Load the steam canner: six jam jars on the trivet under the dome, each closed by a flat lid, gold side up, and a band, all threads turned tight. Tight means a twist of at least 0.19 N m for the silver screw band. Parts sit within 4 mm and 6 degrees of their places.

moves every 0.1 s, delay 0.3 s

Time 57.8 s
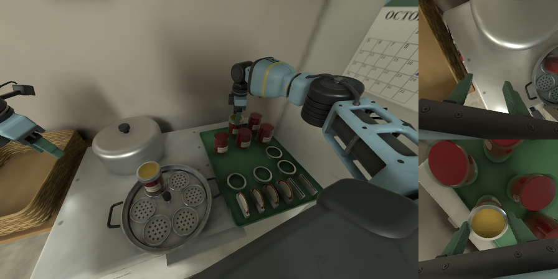C542 R531602397501600500477500403070e569542331 L389575320505598517595500469058e378519235

R499501500
hold
hold
R500500500500498501500
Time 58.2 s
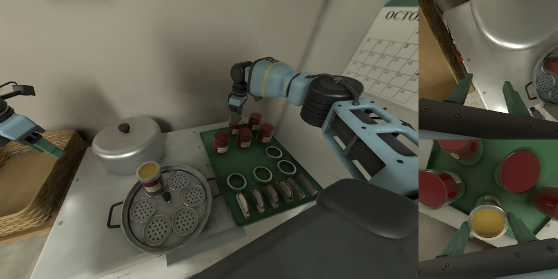C542 R531602397501600499452500412081e569542331 L389575320505598517595500469058e378519234

R500500500500486500500
R501500500500472500500
R500500500500461500500
R501501500500455500500e501498499
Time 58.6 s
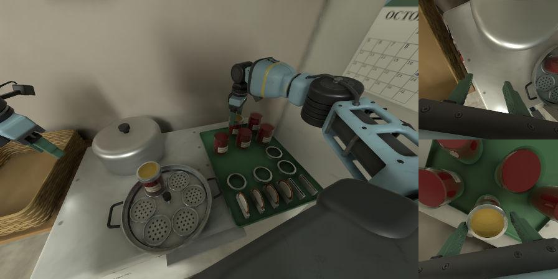C542 R531602397500600500460500408081e569542331 L389575320505598517595500469058e378519235

R500501500500452500500
R500500500501451500500
R500500499501452500500
R501500500500452500500
